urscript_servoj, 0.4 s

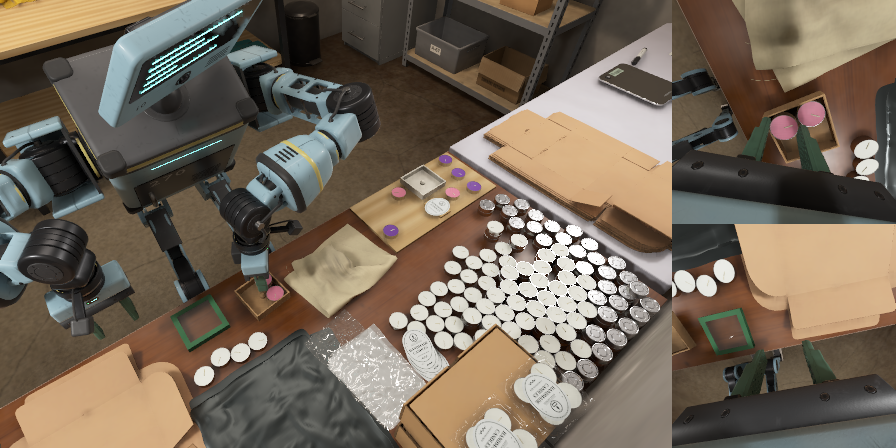R joints 150 58 -96 117 -74 97 -122, 464 -275 121, 0 -1 -100, 1 -100 1, 50. L joints 143 13 -102 99 104 -80 143, 482 1 35, -1 0 -100, 87 -49 -1, 38. Torso joints 226. Base. Camera 988 -159 789, -53 38 -76, 60 80 -2
servoj([2.6152, 1.0151, -1.6676, 2.0359, -1.2858, 1.6923, -2.1226]) # right
rq_move(139) # right
servoj([2.4886, 0.2287, -1.7803, 1.7224, 1.8097, -1.3889, 2.5020]) # left
rq_move(168) # left
set_torso([0.226])
set_base([0.000, 0.000, 0.0000])

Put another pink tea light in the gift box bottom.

rq_move(136) # left
